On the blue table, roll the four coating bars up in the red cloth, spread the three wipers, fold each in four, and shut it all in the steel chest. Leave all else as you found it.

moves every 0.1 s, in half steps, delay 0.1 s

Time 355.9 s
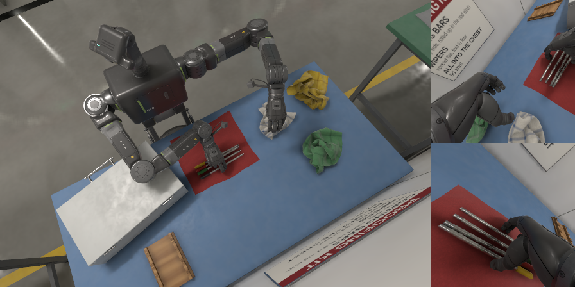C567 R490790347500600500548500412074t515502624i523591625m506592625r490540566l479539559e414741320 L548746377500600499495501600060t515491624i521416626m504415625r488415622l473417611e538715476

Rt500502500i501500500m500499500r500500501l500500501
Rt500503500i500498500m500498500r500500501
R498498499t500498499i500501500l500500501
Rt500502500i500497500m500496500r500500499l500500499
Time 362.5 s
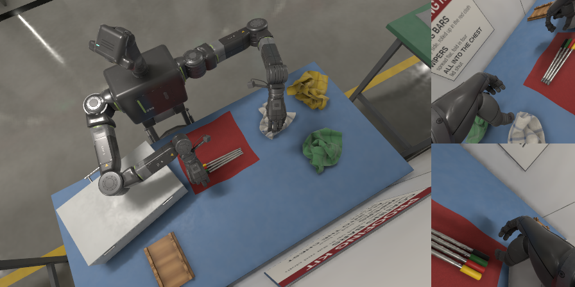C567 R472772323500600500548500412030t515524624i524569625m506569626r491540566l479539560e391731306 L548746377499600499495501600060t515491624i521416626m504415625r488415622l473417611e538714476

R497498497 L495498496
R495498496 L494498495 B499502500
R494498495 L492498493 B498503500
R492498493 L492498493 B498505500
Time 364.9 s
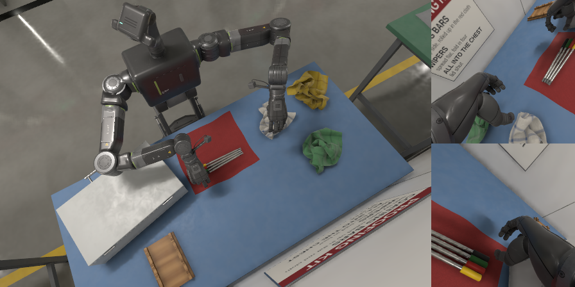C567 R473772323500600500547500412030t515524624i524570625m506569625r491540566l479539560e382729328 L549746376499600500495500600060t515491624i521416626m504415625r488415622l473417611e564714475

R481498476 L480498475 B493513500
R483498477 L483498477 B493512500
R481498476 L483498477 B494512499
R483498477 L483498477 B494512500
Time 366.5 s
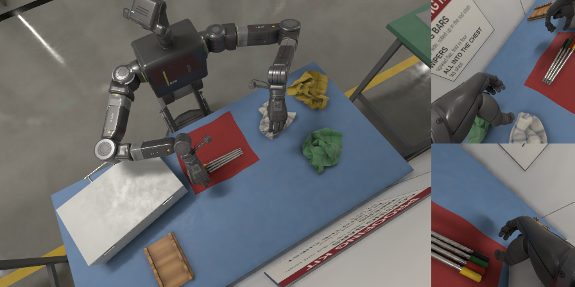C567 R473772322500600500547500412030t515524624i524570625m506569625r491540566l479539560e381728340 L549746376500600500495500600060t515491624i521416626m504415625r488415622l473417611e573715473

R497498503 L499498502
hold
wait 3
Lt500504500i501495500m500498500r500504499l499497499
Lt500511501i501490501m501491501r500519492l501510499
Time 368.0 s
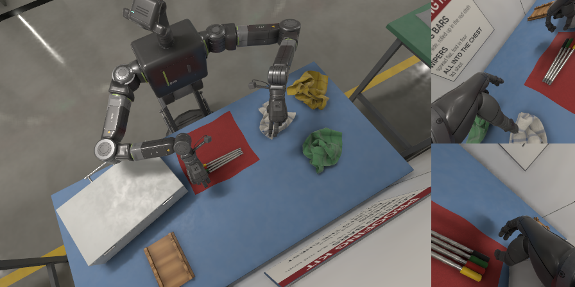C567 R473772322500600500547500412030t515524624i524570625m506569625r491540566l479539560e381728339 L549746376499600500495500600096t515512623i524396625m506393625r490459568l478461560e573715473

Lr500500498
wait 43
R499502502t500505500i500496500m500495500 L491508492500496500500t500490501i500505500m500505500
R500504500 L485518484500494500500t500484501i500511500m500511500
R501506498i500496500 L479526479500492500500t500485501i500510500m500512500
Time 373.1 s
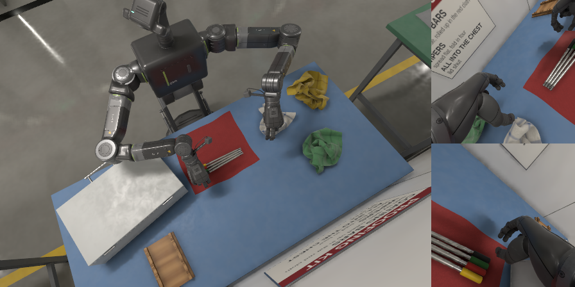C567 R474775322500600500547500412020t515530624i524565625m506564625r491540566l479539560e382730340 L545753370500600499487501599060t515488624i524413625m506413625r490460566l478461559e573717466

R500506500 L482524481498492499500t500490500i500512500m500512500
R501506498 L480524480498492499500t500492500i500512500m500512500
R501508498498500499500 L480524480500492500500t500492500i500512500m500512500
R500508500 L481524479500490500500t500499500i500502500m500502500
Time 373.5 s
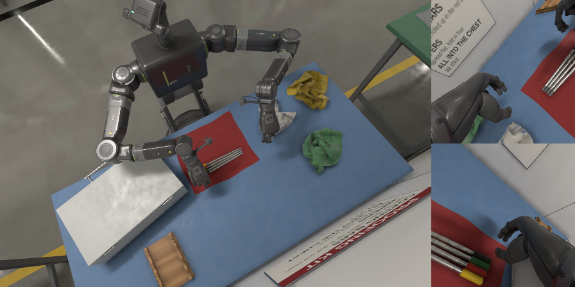C567 R474776321500600500547499412021t515529624i524565625m506564625r491540566l479539560e382731340 L541759366500600499482501598032t515475624i524428626m506428625r490460566l478461559e572719460

R498506499 L483524480500490500500t501486496i499507498m500507498r500500498l501499498
R498504499 L482524481498492499500t500498500i500504500m500503500r499500500l501500500
R500506500 L482524481498492499500t501492498i500506499m500506499r500500499l501500500
R500506500 L480524480500490500500t500505502i501499501m500500501r500500501l500500501
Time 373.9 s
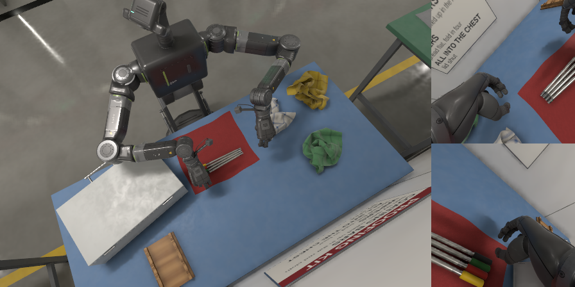C567 R474778321501600499547499412021t515529624i524565625m506564625r491540566l479539560e382731340 L538764362500600499475501597017t515468623i523435625m506435625r490460565l479461559e571722454

R501506498 L480524480500490500500t500498500i500501500m500501500
R501506498 L480524480500492500500t499505502i500499501m500499501
R500508500 L482526481500492500500e489506467
R500508500 L482526481500490500500t500503500
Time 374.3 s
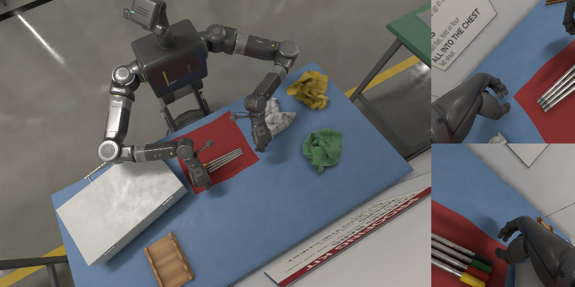C567 R475780321501600499547499412021t515529624i524565625m506564625r491540566l479539560e383732340 L534770357500600499469501595019t515469624i524435626m506436625r490460566l479461559e569724448

R500506500 L483522480498490499500
R501506498 L482524481498492499500
R501506498 L480524480498492499500
R500506500 L483524480500492500500
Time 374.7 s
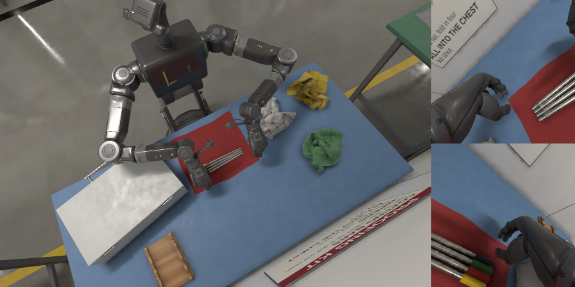C567 R475782320501600499547499412021t515529624i524565625m506564625r491540566l479539560e383733340 L531775353500600499463501593021t515471624i524435626m506435625r490460566l479461559e567727441

R500506500 L482524481500492500500
R500506500 L482524481500490500500
R503506500 L480524480498490499500
R503506500498500499500 L483524480498492499500
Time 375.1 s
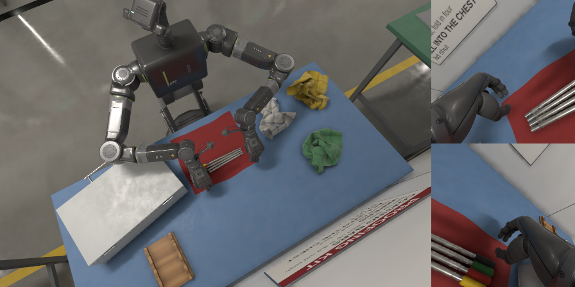C567 R475783320501600499547499412021t515529624i524565625m506564625r491540566l479539560e383734340 L527780349500600499457501590021t515471624i524435626m506435625r490460566l479461559e563731435

R500508500 L483524483500492500500
R500512500 L489522488
R499516502 L494520498
R500518503 L499518502
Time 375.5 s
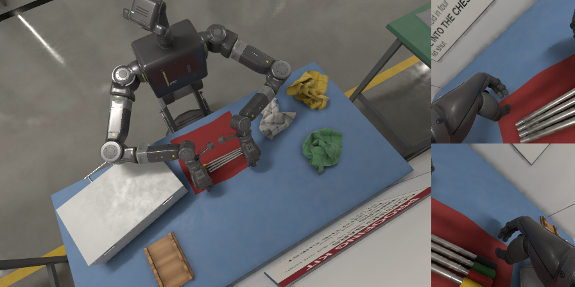C567 R476786319501600499547498412021t515529624i524565625m506564625r491540566l479539560e384736341 L524786345500600499453501588021t515471624i524435626m506435625r490460566l479461559e560734432

R500516503 L500518503
R499512502 L499514502
R499510502 L499510502
R499508502 L499506502
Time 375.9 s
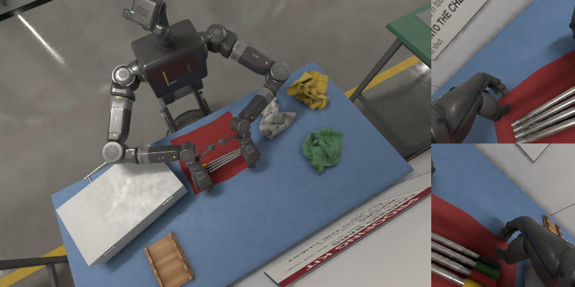C567 R476789319501600499547498412021t515529624i524565625m506564625r491540566l479539560e383737341 L524789345500600499453501588021t515471624i524435626m506435625r490460566l479461559e560735432

R500506503 L500506503
hold
R499502502 L500502503
hold
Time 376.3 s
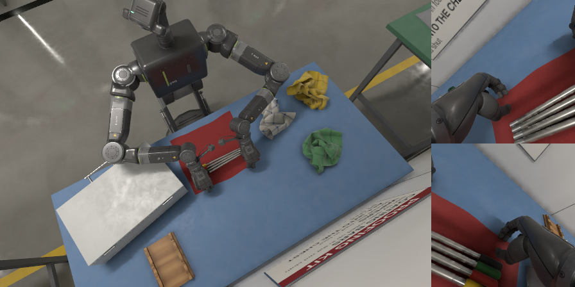C567 R476790320501600499547498412021t515529624i524565625m506564625r491540566l479539560e384738341 L524790345501600498453502588021t515471624i524435626m506435625r490460566l479461559e560736432

hold
R497502503i500501500 L499502504i500502499m500501499
R498502506t501510498i500496499m500496499r499500499l500500499 L498502506t501492498i499506498m500505498r500500499l500500499
R496502507t502520494i499491498m500491497r499500497l500500497e498494499 L496500507t502482495i499510497m500509497r500500497l500500497
R496500507t503526490i498487496m499488495r500500497 L496500507t503474490i498513496m499512495l501500497
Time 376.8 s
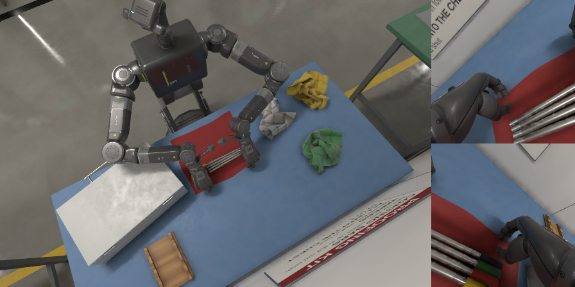C567 R476791320501600499547498412008t516538622i523561624m506560624r490540564l479539559e383738341 L524791346500600499453501588007t516463622i523441624m506440624r490460565l478461558e560736432

R495498506t502520492i498489497m499490496r500500497l501500497 L498498506t502480492r500500497
R496498507m500493497r500500497 L496498507t501488495i499507498m500506498r500500497l501499498
R496498507i499491497l501500498 L496496507i499508497r500500497l501499498
R496498507t501511495i499490497m500494498r500500497l500500498 L496496507t499511505i501498502m501497504r500500504l500500504
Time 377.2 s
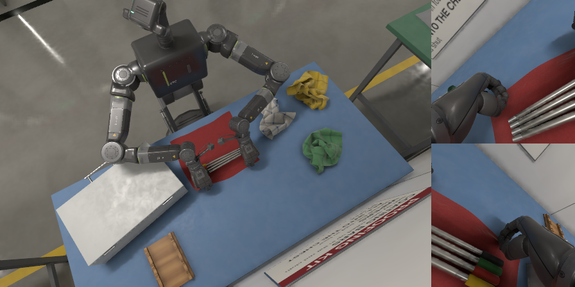C567 R475791321501600499547498412000t517548619i523557624m506553621r490540561l479539555e383737341 L523791347500600499453501588000t516452619i523445623m506448621r490460561l479460555e560736433

Rt501512494l500500498 Lt499509505i501499502m500498504l500501505
Rt501513494i498490496m499493498r500501497l500500498 Lt498506505i501500502m500500503
Rt501514494i498489496l500501498 Lt499500502i501503501m500503501
L499500502t500497500i500504500m500505500
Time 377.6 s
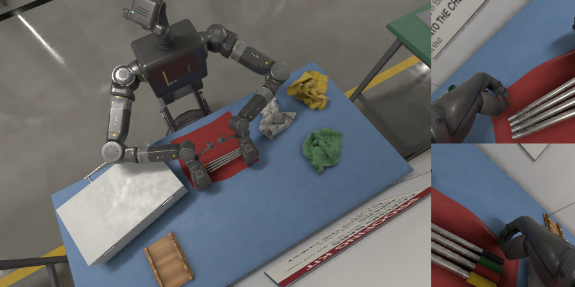C567 R475791322501600499547498412000t517548620i522556624m505550621r490540558l479540553e383737341 L523790347500600499453501588000t515460625i524445626m506447625r490460566l479461560e560736433

Ri499488496m500495498r500501499l500501499 Lt500495500i500506500m500505500
Rt502515493m500494498l500501499 Lt500495500i500506499m500505500
Ri498487495r499501499 Lt500494500i500506499
Rt501516492r499501499l500501499 Lt500493498i499504498m500503498
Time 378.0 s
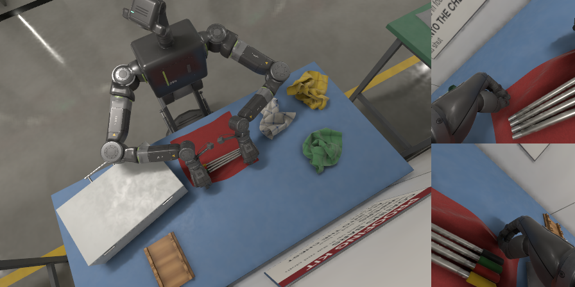C567 R475791322501600499547498412000t517548621i524555625m505548621r490541557l478541551e383737341 L523790347500600499453502588000t515459626i524451625m506451626r490460566l479461560e560736433

Rt501517492m500495497r500502499 Lt501482493i497508497m499509495r500500498l500500498
Lt503470487i495514494m498514492r500500497
Ri497487495r500501500 Lt503468485i494516493m498516491r500500497l501500497
Rt501517491m499494497 Lr500500497
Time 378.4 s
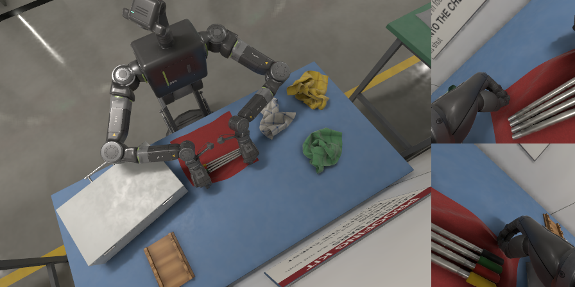C567 R475791322501600499547498412000t518548621i523555625m506548622r490543556l478542551e383737341 L523790347500600499453501588000t515456625i522451625m506452625r490460564l479461557e560736433

Ri497486495 Lr500500497l501499497
Lr500500497
Rt501518491i498486494m500494497 Li494513494r500500497l500500498
Lr500500497l500500498
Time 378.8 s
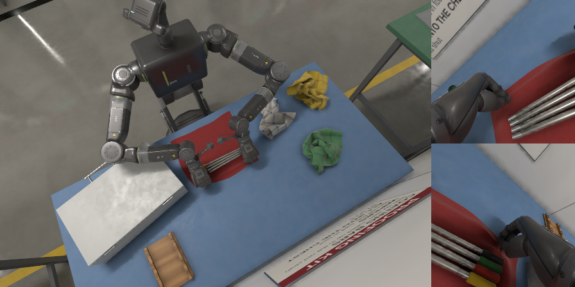C567 R475790322501600498547498412000t516550620i523554625m505545620r490543556l478542551e383737341 L523790347500600499453501588000t515455625i525453625m506453625r490460560l479460554e560736433

Ll500500498
Lr500499498l500499498
hold
Ll500499499
Lr499499499l500499499
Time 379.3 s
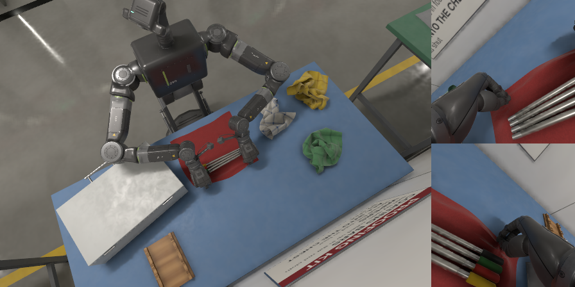C567 R475791322501600498547498412000t516551620i524554625m505545620r490543556l478542551e383737341 L523790347500600499453501588000t515455625i524453625m506453625r490459557l479459552e560736433

L500492500e501488496
L500488500503500500500t503471487i495513494m499513492
L500486500t502484493i498503498m500503496r500500502l500501501
L500494500502500501500t501508499i500488501m501487501r500501506l501502506
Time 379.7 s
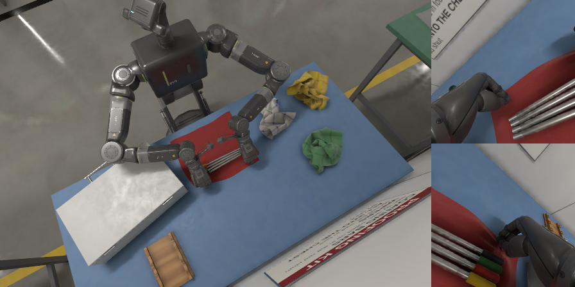C567 R475791322501600499547498412000t516551620i524554625m505544620r490543556l478542551e383737341 L523789347500600500453500588000t514455625i523452625m506453625r490459557l478459551e560734432

Lt500521500i502478502m501479500r500501505l501502505
Lt501518501i501481500m500483501l500501503
Lt500516500i500486499m500488500r500500502l500500502
Li499495499r500500502
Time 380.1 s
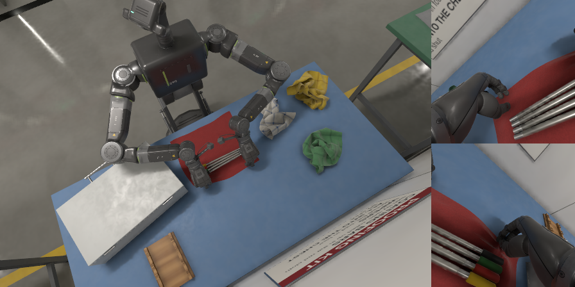C567 R475791322501600499547498412000t516551620i524554625m505544620r490543556l478542551e383737341 L523789347500600500453500588025t515472625i525432626m506433626r490460562l478461556e561734432

Lr500500502
Lr500500502l500500502
Lr500500502
hold
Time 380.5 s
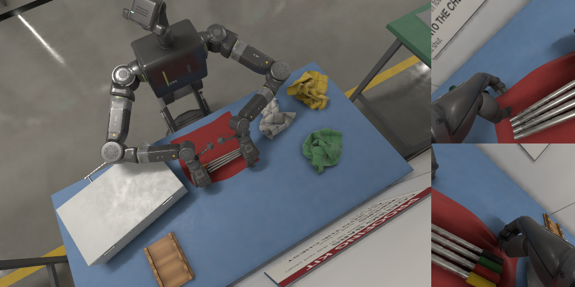C567 R475791322501600499547498412000t516551620i524554625m505544620r490543556l478542551e383737341 L523789347500600500453500588034t515478624i524429625m506429626r490460566l479461560e561734432

Ll501500501
hold
hold
L499496502
hold
L500496500
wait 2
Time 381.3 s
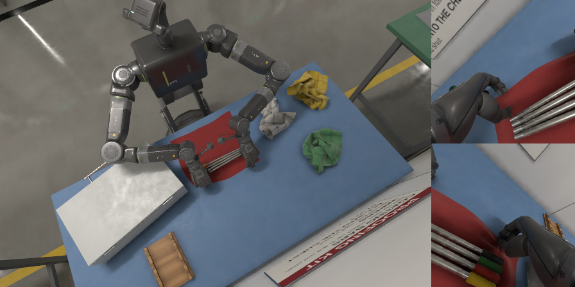C567 R475791322501600499547498412000t516551620i524554625m505544620r490543556l478542551e383737341 L523789347500600500453500588034t515478624i524429625m506429626r490460566l479461560e561734432

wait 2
L500500503
L500504503
L499508502
L499508502
L499504502
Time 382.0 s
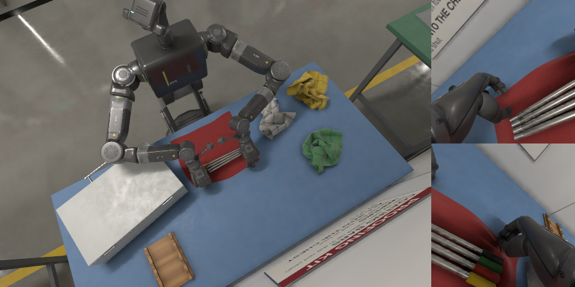C567 R475791322501600499547498412000t516551620i524554625m505544620r490543556l478542551e383737341 L523790347500600500453500588034t515478624i524429625m506429626r490460566l479461560e560735432

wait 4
L500498503
hold
hold
Li500501500m500501500
L497498503t500498500i500502500
Lt500493499i500504499m500504499r500500499l500500499
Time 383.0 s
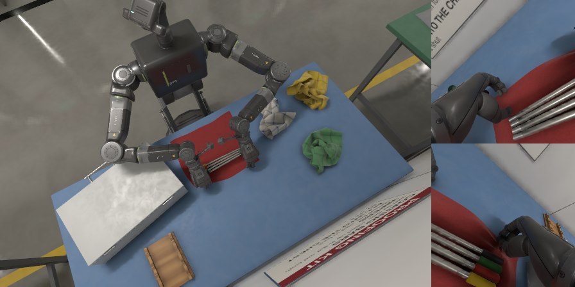C567 R475791322501600499547498412000t516551620i524554625m505544620r490543556l478542551e383737341 L523790347500600500453500588033t515478624i524429625m506429625r490460566l479461560e560735432

L499498504t499500500i500501500m500501500r500500501l500501500
L499498504t500494499i500504499m500504499r500500499l500500499
L498498506t501486497i499508499m500507498r500500497l500500498
Lt500500501i500501500m500502500r500500501l500499500
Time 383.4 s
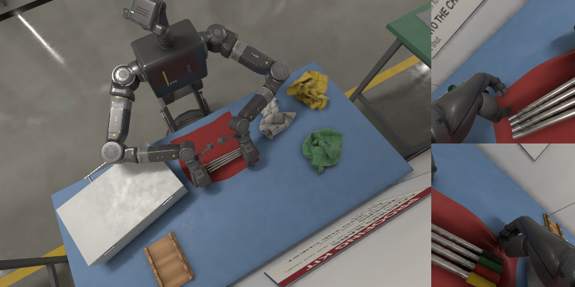C567 R475791322501600499547498412000t516551620i524554625m505544620r490543556l478542551e383737341 L523790348500600500453500588024t515472623i524433625m506433625r490460565l479461559e561735432

L499498504t500503501i500499501r500500501l500500501
L499498504t500497500i500502500m500503500r500500499l501500500
L498498506t500501500i500499500m500500501r500500501l500500501
Lt500493498i500503499m500503499r500500499l500500499
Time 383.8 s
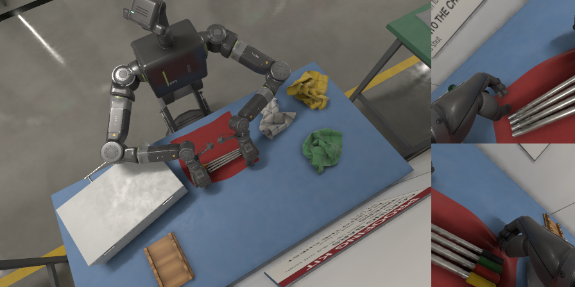C567 R475791322501600499547498412000t516551620i524554625m505544620r490543556l478542551e383737341 L523790348500600500453500588016t515468623i523436625m506437624r490460565l479461559e561735433

L497498503t500501501i500501501m500501501r500500501l500500501
L497498503t500499500i500501500m500501500
L496498505t501491498i499504499m500505499r500500499l501500499
Lt500498501i500504500m500503500r500500501l501500500
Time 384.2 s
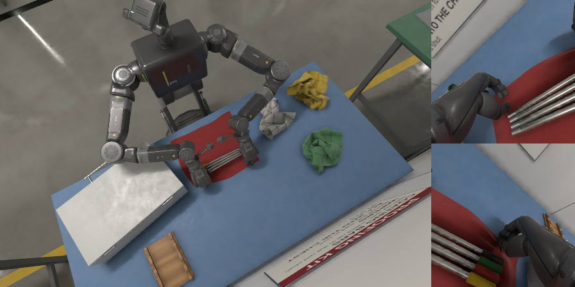C567 R475791322501600499547498412000t516551620i524554625m505544620r490543556l478542551e383737341 L522790349500600500453500588014t515467623i523437625m506438625r490460566l478461559e561735433

L499498504t500499500i500501500m500502500r500499500
L499498504t500493498i500505499m499504499r500499498l500499498
L498498506t500500501i500502501m500502501r500500501l500500501
Lt500497500i500501500m500502500r500501500l500501500
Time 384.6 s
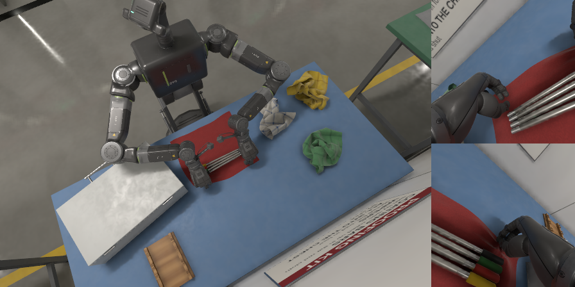C567 R475791322501600499547498412000t516551620i524554625m505544620r490543556l478542551e383737341 L522790350500600500453500588002t516460622i523442624m506443624r490459564l479460558e561735433

Lt499505502i501499501m500500501r500500502l500501501
L497496503t499500500i500502500m500501500
L498496506t501492497i499506498m500505498r500500499l500499499
Lt500497500i500504500m500504500r500501500l500500501
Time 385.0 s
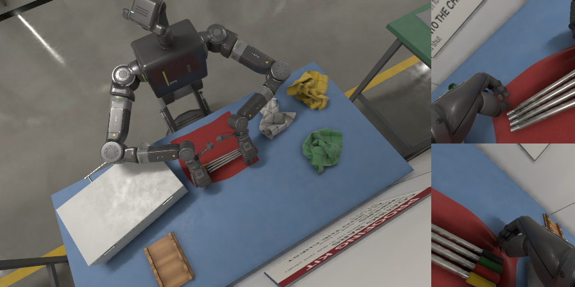C567 R475791322501600499547498412000t516551620i524554625m505544620r490543556l478542551e383737341 L522790350500600500453500588000t515460623i523445625m506445625r490460566l479461559e561735433

Lt500499501i501503500m500504500r500501500l500500501
L499500502i501503501m500503501r500500501
Lt500498501i500504500m500504500
Lt501492497i498504498m500504498r500499499l501500499
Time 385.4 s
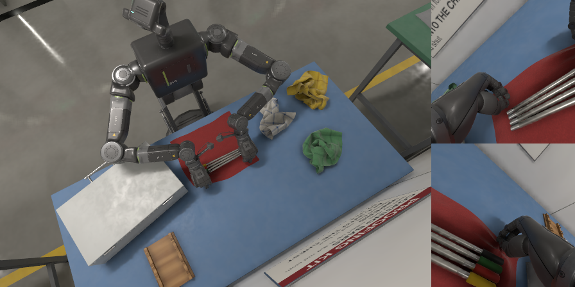C567 R475791322501600499547498412000t516551620i524554625m505544620r490543556l478542551e383737341 L522790350500600500453500588000t515459624i524448626m506449625r490460566l478461560e561735434

Lt502480492i497510496m499510495r500500497l501500497
Lt503472486i496513494m498513492
Lt503474487r500500497l501500497
Li497513494m498512493r500500497l501500497
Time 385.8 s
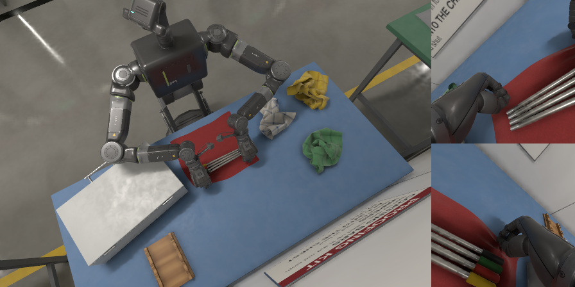C567 R475791322501600499547498412000t516551620i524554625m505544620r490543556l478542551e383737341 L522790350500600500453500588000t516456623i522449625m508451624r490460563l479461557e561735433

Li498514494r500500497
R499498502 L499494502m497511494r500500497l500500498
R499494504 L500490503r500500497l500500498
R498488506502500501500 L499488504t502479490i498512495m498509495l500500498
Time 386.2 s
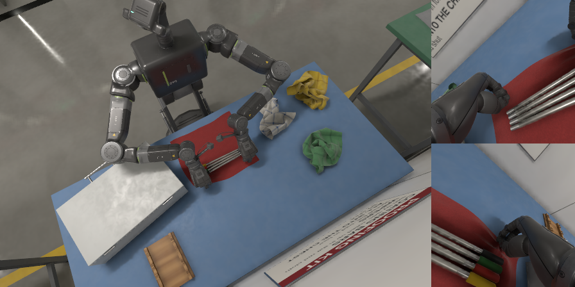C567 R475790322501600499547498412000t516551620i524554625m505544620r490543556l478542551e382737341 L522790350500600500453500588000t516455623i522449625m507452624r491460559l479461554e561735434

R498484506 L499488504t502487494i500508497m498505497r500499497l500499498
R496484505 L497488503t501497498i501503499m500500499l500499498
R496486505 L497486503t501502500i500501500m502497502
R497486503 L497486503m501498501r499498500l500498500
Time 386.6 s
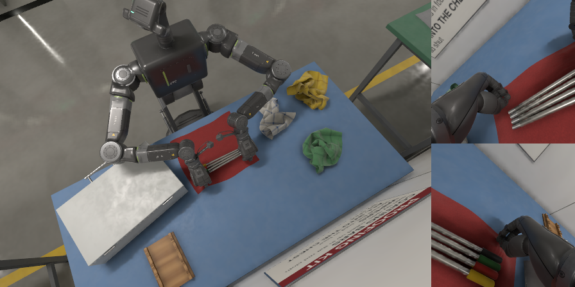C567 R474788323501600499547499412000t516551620i524554625m505544620r490543556l478542551e382736341 L521788351500600500453500588000t516456623i525448626m505451624r491460557l479460551e561734434

R499486504502500501500 L499486504r499498502l500499502
R499488504 L500490503r499499503
R499492504 Ll500501502
hold
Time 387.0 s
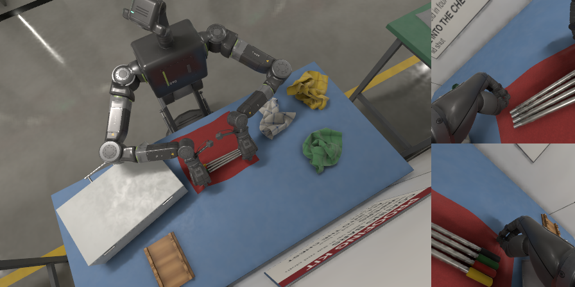C567 R474786323500600500547500412000t516551620i524554625m505544620r490543556l478542551e382735341 L521786351500600500453500588000t516457623i524448626m505451625r490458559l478459553e562734434

Rt501508496i497490496m501501501r500501498l500501499 Lr500500501l501501501
Rt499499500i498495499m501505503l500501498
Rt498491503i499499500m501508505
Rt497492502r500499501l501499501
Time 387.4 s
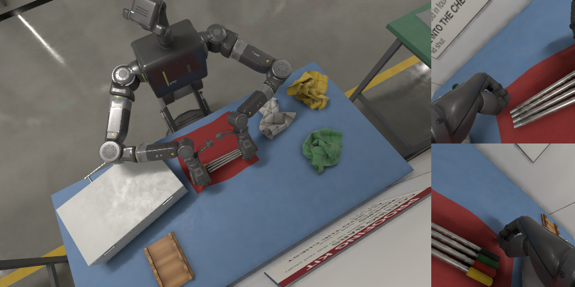C567 R474786323500600500547500412000t517549621i524556626m506545621r490544554l478543549e382735341 L521786351500600500453500588000t516457623i524448626m505451625r490458560l479460554e562734434

Rr500498503l501498503
R500498503i500498499m500506503r500498504l501498504
Rt498494502r500499504l501499503
Ri500498500l500500502
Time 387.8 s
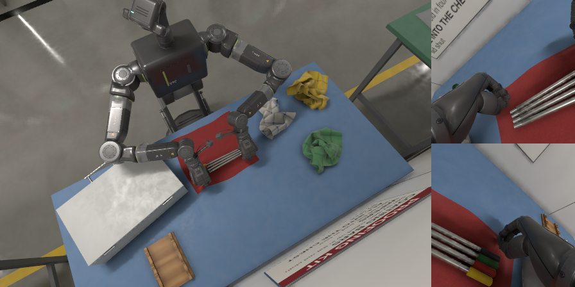C567 R474786323500600500547500412000t517547621i524556626m505546622r490542558l479540553e382735341 L521786351500600500453500588000t516457623i524448626m505451625r490458560l479460554e562734434

Rm500506503
Rr500500501l500500501
Rt498495501 Ll500500501
R499492504 L501492498t499504501i501495501m500495501r500501501
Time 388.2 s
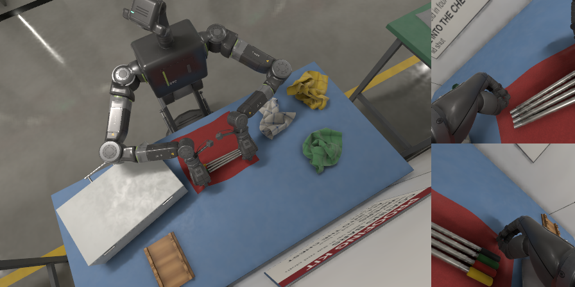C567 R474786323500600500547500412000t516545621i524555626m505550624r490542560l478540554e382735341 L521786351500600500453500588000t516457623i524448626m505451625r490458560l479460555e562734434

R498486506 L504488493t499513501i502489500m500486501r500500502l500500503
R498482506t500503499i499497498m500499499l501500501 L505484491t499519501i500488499m500481502r500500502l500500503
R496484505t499493502i500497500m500500501r500499506l501499505 L505486491i500485500m500485500r500500502
R496484505t499496502m500499501 L505486491i499491500r500500502l500500502
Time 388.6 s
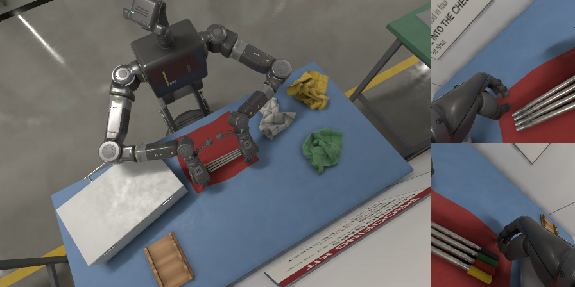C567 R474783324500600500547500412000t516542622i524553625m505551625r490541562l479540556e382734341 L522784349500600500453500588024t515473624i525435626m505433626r490459563l478460558e562732433

R496484507t499497502 L505486491t500499500i499499500m501501499r500500502
R495484509t500501501 L505486488t500503500i499497499m501498500r500500502
R495486509t500502500m501500500 L506488487t500508500i499491499m501492500
R495488509t500503500 L506490487t500511500i500489500m500489500r500501501l501501501
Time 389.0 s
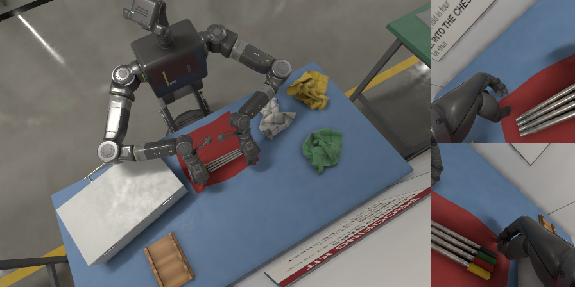C567 R473781325500600500547500412000t515539624i524551626m506551625r490541566l479539559e381733340 L524781347500600500453500588034t515478624i524428625m506428625r490459565l478460559e561731432

R496490510i499498499m501499499 L506492490
Rt502512496i498493497m499493497r500500498l500500499 Lr500501501
Rt503522490i496488495m499488494r500500497l500500497
Rt502515494i498493497m499492496l501500497
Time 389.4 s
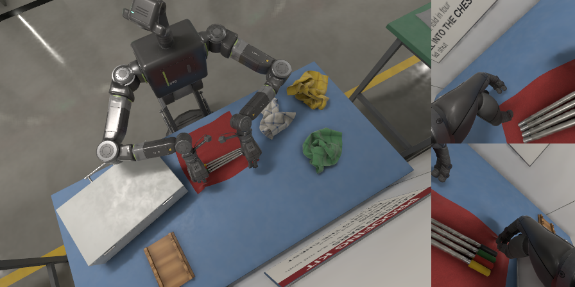C567 R472780326500600500547500412000t515543623i523549625m507549625r490541564l479539558e381733340 L525781345500600500453500588049t515485624i524421626m506421625r490460566l479461560e561731431

R500500500t501511496i498495498m499495497l501500499 Lt500492500i500506500m500506500
R501502498t500502498i500502500m498502499r500500501l500500501 L500504503t500487500i500512500m500511500
R503506497t500491500i501511501m500511501r500500502l500500502 L499506504t500488500i500513500m500512500
R502506494t500487500i502512500m500514501 L499508504t500490500i500507500m500511500
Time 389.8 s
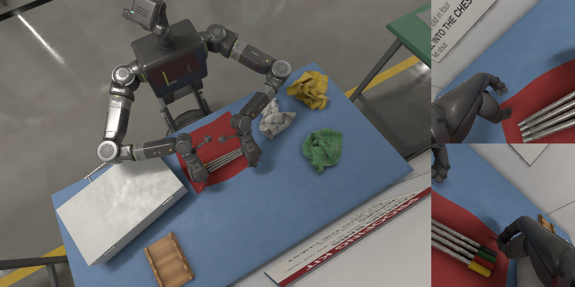C567 R473780326500600500547500412000t515541623i523553626m506552624r490540564l479539558e381733340 L525782345500600500453500588028t515474624i524432626m506431625r490460566l479461560e561732431

R502506494t500489501i501510500r500500502l500500502 L497506503t500498500i500506500m500505500
R502506494m500505500 L497506503t500497500m500504500
R504506495m500501500 L497506503i499503499m500502499
R504506495t500500501i499500500m500499500 L499508504t501492498i499505498m500505498r500500498l500499498
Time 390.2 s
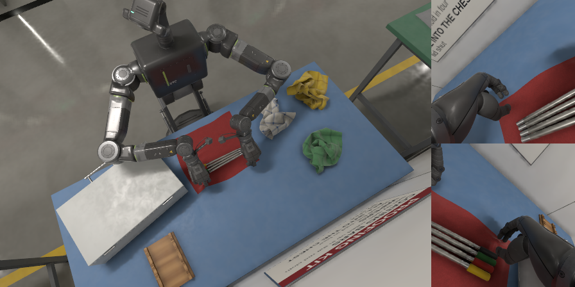C567 R473782324500600500547500412017t515531624i524563626m506563625r490540566l479539560e382734340 L524783346500600500453500588017t515470624i524438626m506437625r490460566l479461560e561732431

R502506494 L499508504t501500500i500501500m500501500r500499500l500500499
R502508494 L499506504t500496499i500502500m500502500r500500499
R502506494 L497506503t499502501i500498501m500498501r500500501l500500501
R502506494 L499506502
